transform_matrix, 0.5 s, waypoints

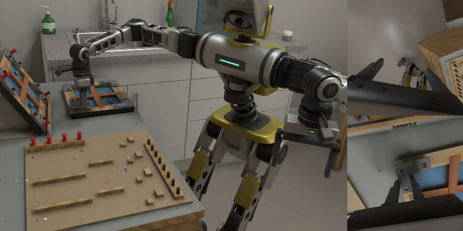R 328 -525 59, 0 0 -100, -44 -90 0, 29. L 330 370 204, 0 0 -100, 42 -91 0, 110. Base. Camera 1069 597 671, -68 -58 -45, -67 74 6
right matrix: 0.899 -0.438 -0.002 0.328 -0.438 -0.899 0.001 -0.525 -0.002 0.000 -1.000 0.059; gripper: 0.029
left matrix: 0.906 0.423 -0.001 0.330 0.423 -0.906 0.000 0.370 -0.001 -0.001 -1.000 0.204; gripper: 0.110
base: 0.000 0.000 0.000

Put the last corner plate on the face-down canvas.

right matrix: 0.899 -0.437 -0.002 0.330 -0.437 -0.899 0.001 -0.524 -0.003 0.000 -1.000 0.041; gripper: 0.000
left matrix: 0.906 0.423 -0.001 0.330 0.423 -0.906 0.001 0.369 -0.001 -0.001 -1.000 0.204
